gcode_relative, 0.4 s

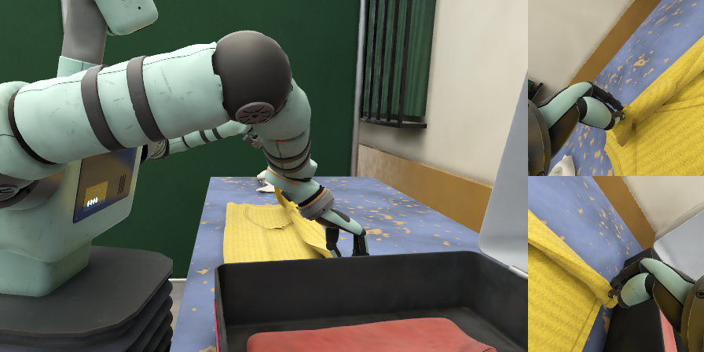R 533 51 63, 4 -9 -100, 99 12 3, 0, tips 11 38 102, 18 47 104, 5 49 105. L 385 528 129, 6 1 -100, -98 -20 -6, 0, tips 14 -39 102, 19 -48 106, 3 -41 102. Base. Camera 457 -615 352, -11 98 -19, 99 11 2

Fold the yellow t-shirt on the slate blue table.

T1 G91 G1 X-13.3 Y-2.5 Z-14.6 A0.7 B-0.2 C0.0 S0.0
T2 G91 G1 X-33.9 Y-7.0 Z-37.8 A0.1 B-0.3 C0.0 S0.0
